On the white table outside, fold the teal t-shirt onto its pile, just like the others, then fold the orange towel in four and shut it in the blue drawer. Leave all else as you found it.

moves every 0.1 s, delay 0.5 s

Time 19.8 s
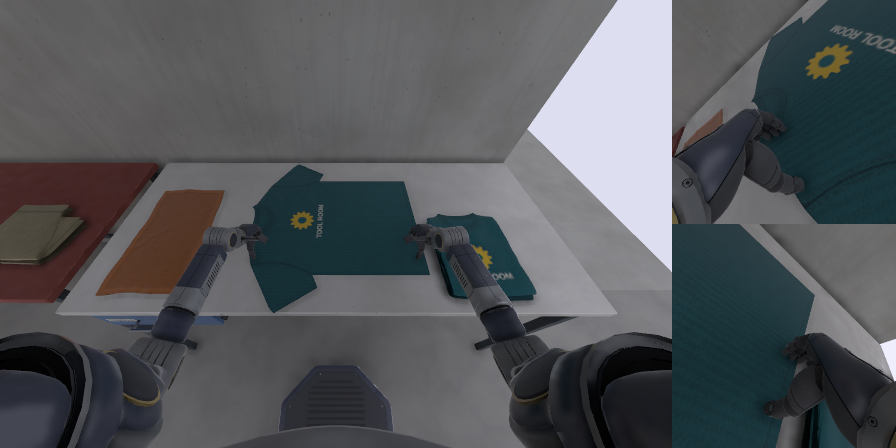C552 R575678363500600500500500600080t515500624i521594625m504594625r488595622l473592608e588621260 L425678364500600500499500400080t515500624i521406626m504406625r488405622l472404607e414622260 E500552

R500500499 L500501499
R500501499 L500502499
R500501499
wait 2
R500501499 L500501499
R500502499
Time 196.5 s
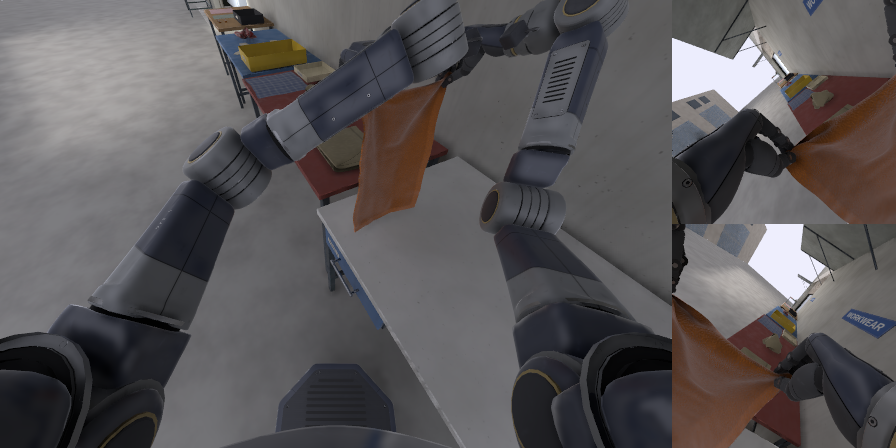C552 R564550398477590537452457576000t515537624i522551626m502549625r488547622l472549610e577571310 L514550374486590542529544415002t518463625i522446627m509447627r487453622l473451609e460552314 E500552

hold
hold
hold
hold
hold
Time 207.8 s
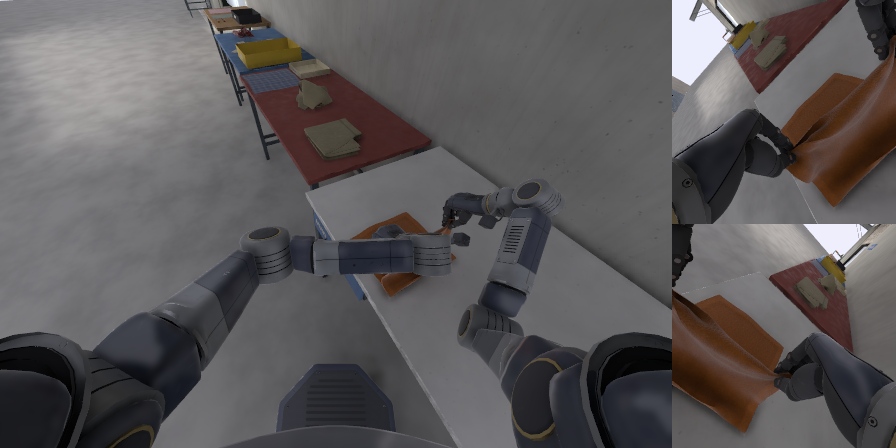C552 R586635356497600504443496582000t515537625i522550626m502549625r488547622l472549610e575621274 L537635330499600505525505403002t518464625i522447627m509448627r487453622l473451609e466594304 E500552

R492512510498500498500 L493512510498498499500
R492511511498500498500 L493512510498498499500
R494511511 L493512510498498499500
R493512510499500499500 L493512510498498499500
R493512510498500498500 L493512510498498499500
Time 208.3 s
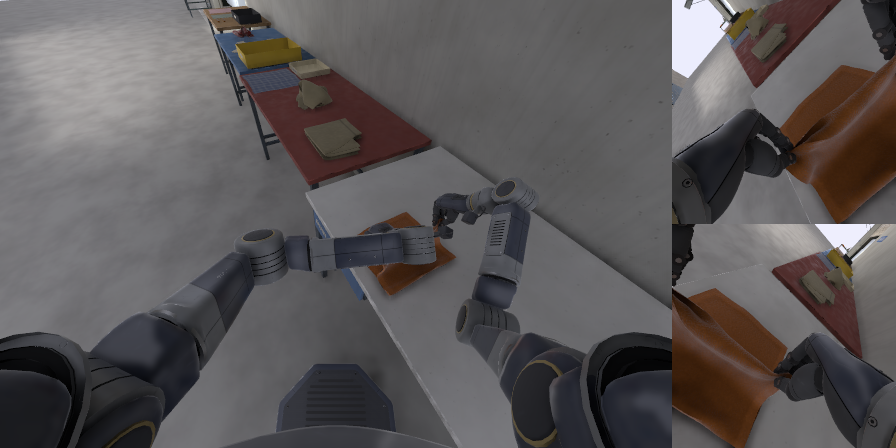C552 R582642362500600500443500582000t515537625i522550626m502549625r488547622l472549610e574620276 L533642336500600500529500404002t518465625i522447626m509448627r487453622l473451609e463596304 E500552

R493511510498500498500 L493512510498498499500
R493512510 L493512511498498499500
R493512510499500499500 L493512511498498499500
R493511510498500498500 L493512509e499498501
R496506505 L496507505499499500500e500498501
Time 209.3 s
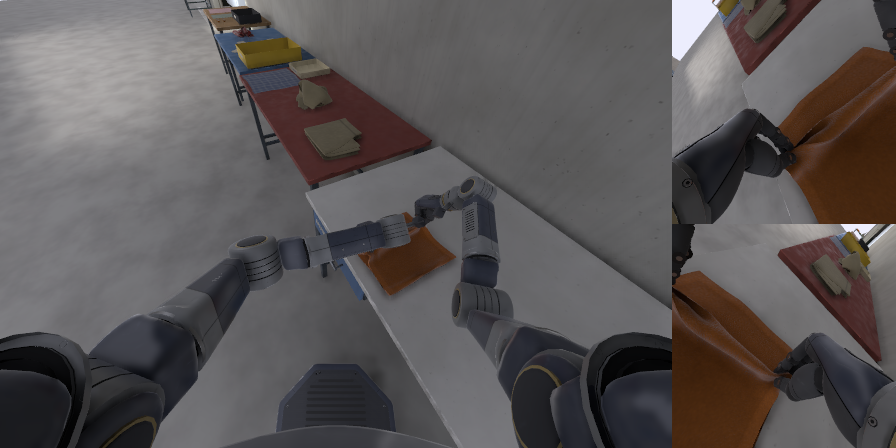C552 R576657374505600493443509582000t515537625i522550626m502549625r488547622l472549610e572615285 L527657348503600492535492407002t518465625i522447626m509448626r487453622l473451609e460599303 E500552

R498499500t503518492i499498498m502506500r498515503l496512503 L499499500t500480492i499505498m496499498r498485502l496489503
R498499500t500486500i500526502m501528502r498532502l497529502 L499499500t498513500i500476502m498474501r499467502l496472503
R498499500t500468500i500534500m501534500r500537500l500534499 L498499500t498531500i499468500m501465500r500467500l501464499
R498499501t500461500i498530498m501529499r501522498l503527497 L498499500t498537500i499471498m501469498l503473497
Rt500477500i499519498m501517499r502510498l503515497 L498499500t499523499i499482497m500484498r501489498l503486497
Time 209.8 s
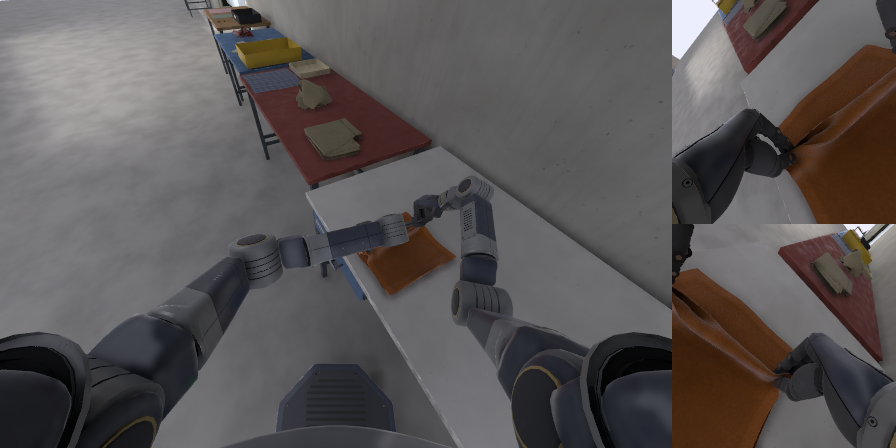C552 R576657375505600493443509582000t515537625i522550626m502549625r488547622l472549610e572615285 L527657349503600492536492407002t518465625i522447626m509448626r487453622l473451609e460598303 E500552

R498498501t500493499i499508499m500507500r501506499l502506498 L498499501t500507499i500493498m500495499r501492499l501492498
R498498502l501503499 L497498503
R497497504t500501500 L496498504t500499500
R496497505 L496498505
R496497505 L496497505
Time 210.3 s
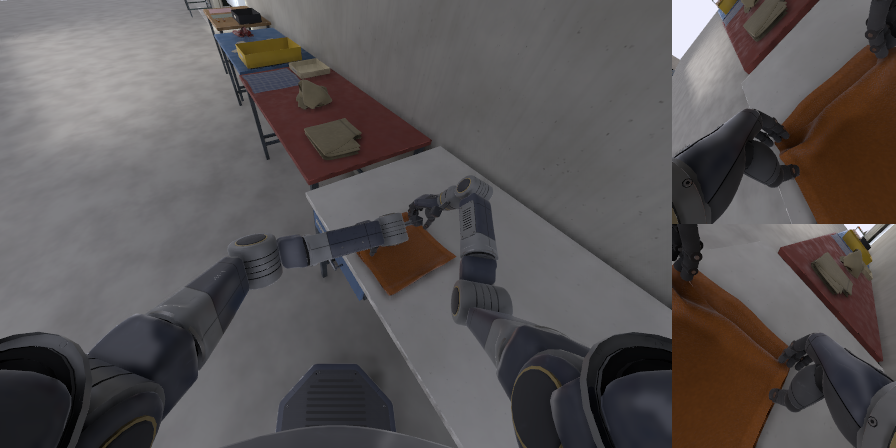C552 R575657375505600493443509582055t515511625i522581626m504582626r486584623l470584611e572614286 L526657349503600492536491407057t515489625i521418627m504415626r487418623l471417611e460598303 E500552

R496497504 L496497504
R496497504 L496497504
R496496504 L496497504
R497494503 L496495504
R497488502502500501500 L497489503502501500500
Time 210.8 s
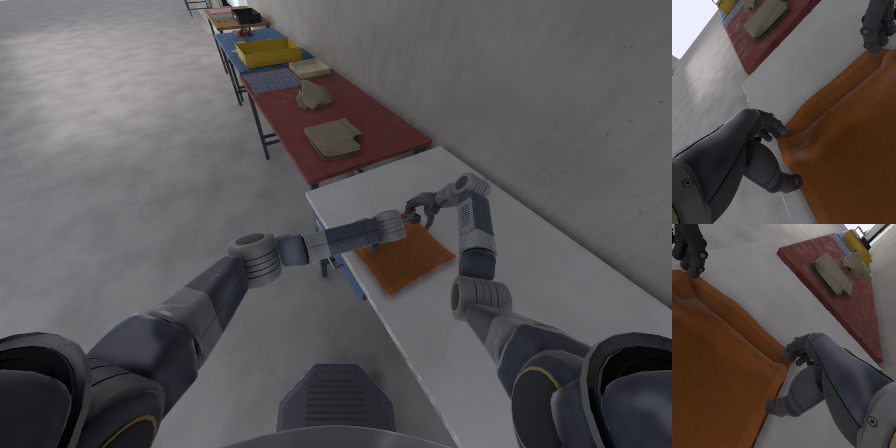C552 R574657378505600493443509582070t515504624i521589625m504589626r487589622l472592608e572613287 L525657352503600492536491407070t515496624i521411625m504410625r488410622l472409609e459598303 E500552

R498483501502501502500 L497483503503502501500
R499481500502502502500 L497481502503501501500
R499480500503501501500 L497480502503501501500
R498481500503501501500 L497481503503501501500
R498481501502501502500 L497482503502501501500
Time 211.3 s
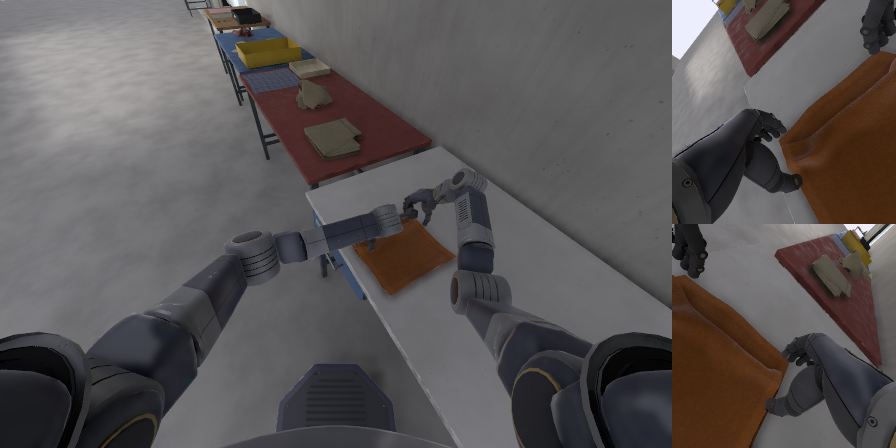C552 R573655380505600493443509582070t515504624i521589625m504589626r487589622l472592608e572611290 L524655355503600492536491407070t515496624i521411625m504410625r488410622l472409608e458597304 E500552

R498481501502501502500 L498481502502501501500e498490505
R498483500502501501500 L498484502502501501500
L498491500
R499497499
hold
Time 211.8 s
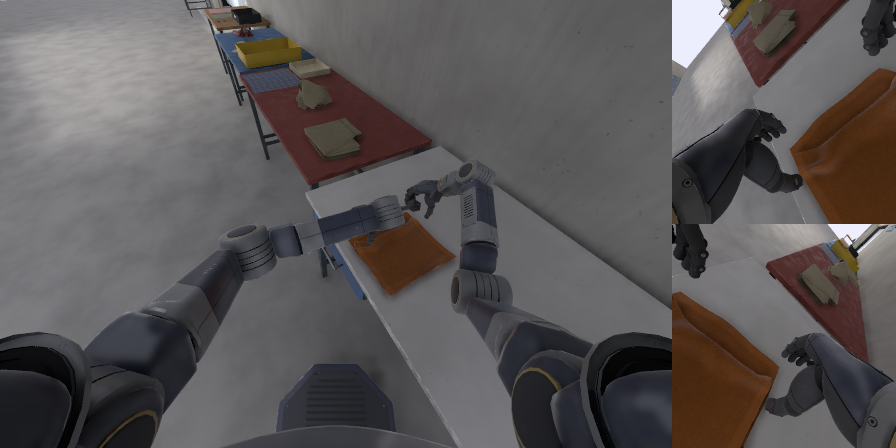C552 R572645382502600498445503583070t515504624i521589625m504589626r487589622l472592608e572611290 L522645357501600497534497406070t515496624i521411625m504410625r488410622l472409608e456594306 E500552

hold
hold
R505504488t500503500i500497500m500498500r500498500l500498501 L506504488t500497500i500503500m500503500r500502500l500503501
R512508478t500505500i500495500m500495500r500496500l500495501 L512509477t500494500i500506500m500505500r500504500l500507501
R515509473500499500500t500505500i500495500 L515510472i500506500m500505500r500504500
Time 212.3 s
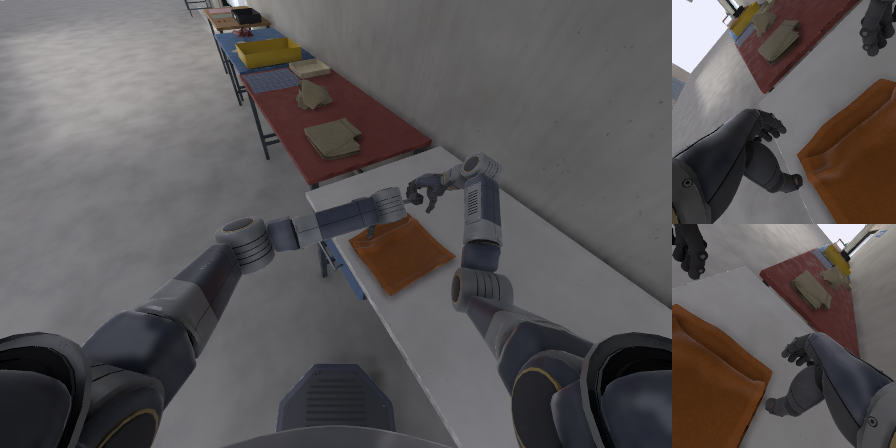C552 R572639382500600500446500584070t515504624i521589625m504589626r487589622l472592608e572610290 L522639358500600500532500405070t515496624i521411625m504410625r488410622l472409608e456591308 E500552

R514509474t500505500i500495500m500495500r500496500l500496500 L515510472t500495500i500505500m500505500r500505500l500504500
R513510475t500501500i500499500m500499500r500495500l500497500 L514510473t500499500i500501500m499500500r500505500e510505495
R513510475500499500500t500511500i500494500m500497500 L513510474500501499500t500490500i500505500m500502500e510504495
R513510474t500502500i500498500 L513510474t500498500i500501500m500503500e511505494
R514510474t500509499i500495499m500496499 L514510473t500491500i500505500
R514510475t500497500i500501500m500499500 L514510473t500503500i500499500
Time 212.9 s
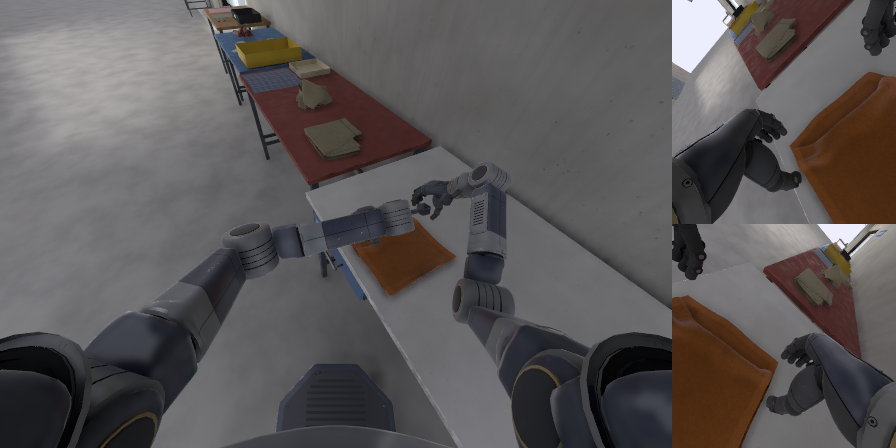C552 R576642375500600500445500584061t515509624i521585625m504585626r487586622l472587610e573615284 L526642350500600500532500405061t515491624i521416625m504415625r488414622l472415610e459594306 E500552

R514509475500499500500 L514509474
R513509475 L514509474
R513509475 L514510474500501500500
R513510475499499500500 L514510473
R512509476 L513509475
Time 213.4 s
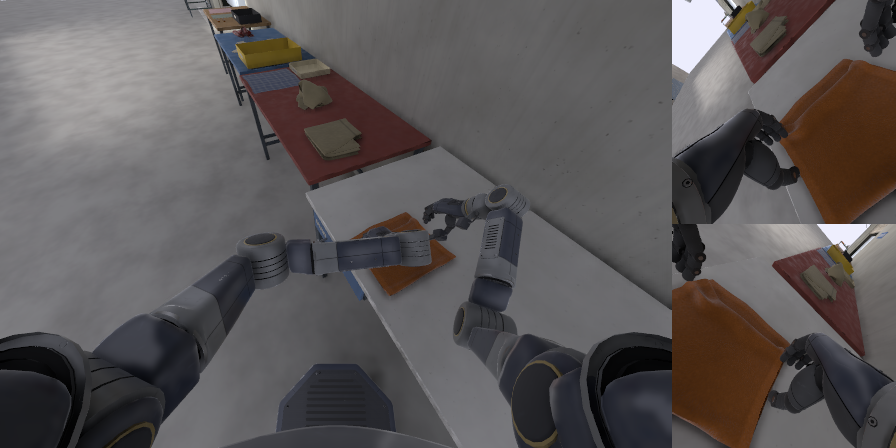C552 R584649361500600500444500583049t515516624i521579625m504581625r487581622l472584609e573622274 L535649336500600500532500405050t515484624i521421625m504419625r488418622l472416609e465598302 E500552

R508505485 L507505485
L502501495
hold
hold
hold
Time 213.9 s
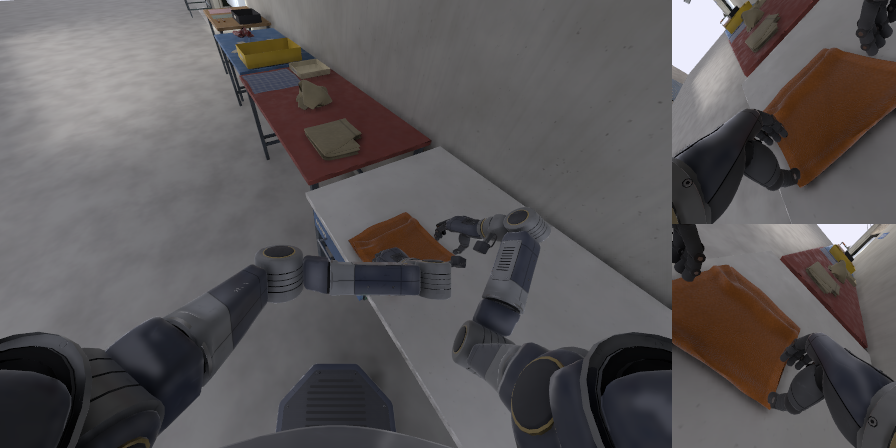C552 R592654348500600500443500582053t515513624i521581625m504581626r487581622l472584609e572626266 L543654322500600500531500405053t515487624i521420625m504419625r488418622l472416609e473601297 E500552

hold
R499503499501500500500 L499503499501500500500e501498501
R499507500 L498508499
R499509500501500501500 L498509499501500501500
R498509500502500501500 L499509500502500501500
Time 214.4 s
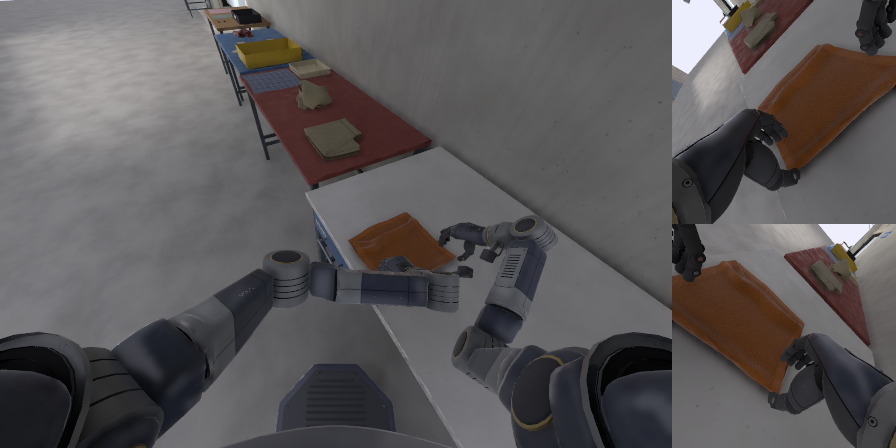C552 R594656344500600500443500582053t515513624i521581625m504581626r487581622l472584609e572626264 L545656318500600500531500405053t515487624i521420625m504419625r488418622l472416609e475602295 E500552

R498509500 L500509500
R498509500501500501500 L499509499501500500500
R498509500501500501500 L498509499502500500500
R499509500 L498510500
R499508500502500500500 L499509500501500500500
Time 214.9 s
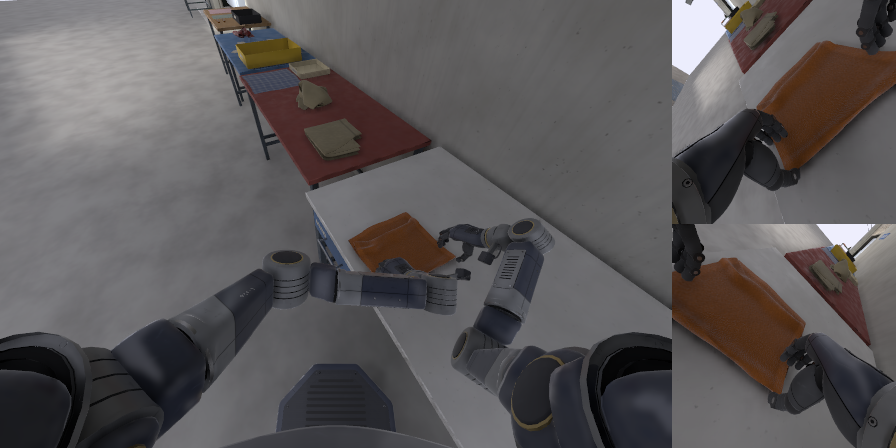C552 R594659345499600501443499582053t515513624i521581625m504581626r487581622l472584609e571627263 L545659318499600501531501405053t515487624i521420625m504419625r488418622l472416609e475602295 E500552

R499508500 L499508499501500500500
R499505500 L499505499
Lm500499500
hold
Rm500501500
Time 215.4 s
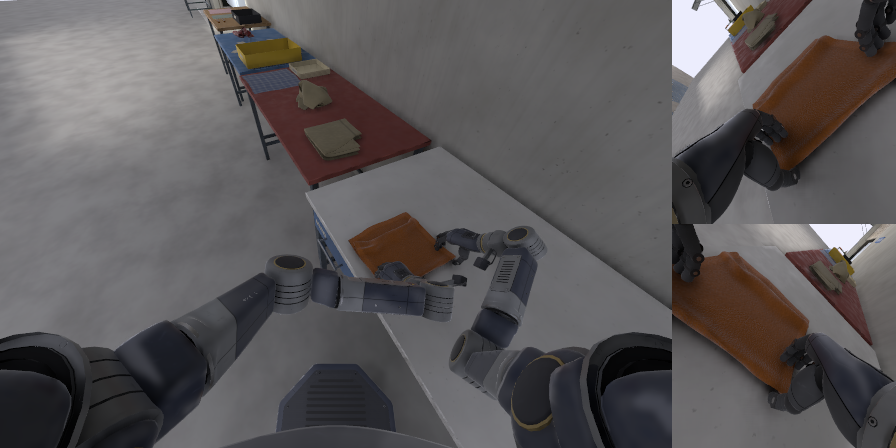C552 R594664345498600503443496582053t515513624i521581625m504581626r487581622l472584609e570627262 L544664319499600504531504405053t515487624i521420625m504419625r488418622l472416609e476604293 E500552

R499502499t500504500i500496500m500496500r500496500l500497500 Lt500496500i501504501m500503501r500504500l500503500
R499502499499500500500t500505500i500495500r500495500l500496500 Lt500495500i500505500m500504500r500505500l500504500
Rt500505500m500496500r500495500l500496500 Lt500495500m500504500r500505500l500504500
Rt500504500i500495500m500496500r500494500l500496500 L499503498499500500500t500496500i500505500m500505500r500505500l500504500
Rt500504500i500495500m500496500r500494500l500496500 Lt500496500i500505500r500506500l500504500
Rt500504500m500496501r500494500l500496500 L499502497t500496500m500504501r500506500l500504500
